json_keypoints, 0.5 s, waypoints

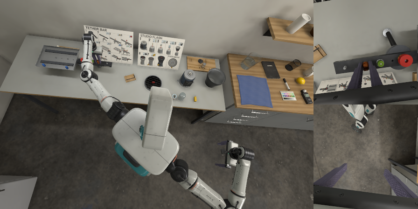R 329 -431 255, 0 0 -100, 90 43 0, 128. L 288 775 142, 0 0 -100, -63 78 0, 20. Base. Camera -48 -30 1218, 34 14 -93, 66 -75 12
{"right": {"points": [328.7, -430.7, 374.7, 262.0, -462.4, 254.6, 395.7, -398.9, 254.8]}, "left": {"points": [287.6, 775.2, 261.8, 274.8, 790.5, 141.7, 300.2, 759.0, 141.8]}, "base": [0.0, 0.0, 0.000]}

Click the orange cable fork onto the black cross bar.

{"right": {"points": [328.7, -430.6, 374.7, 262.0, -462.3, 254.6, 395.7, -398.8, 254.8]}, "left": {"points": [287.6, 774.9, 253.1, 280.9, 782.4, 133.1, 293.7, 766.5, 133.1]}}
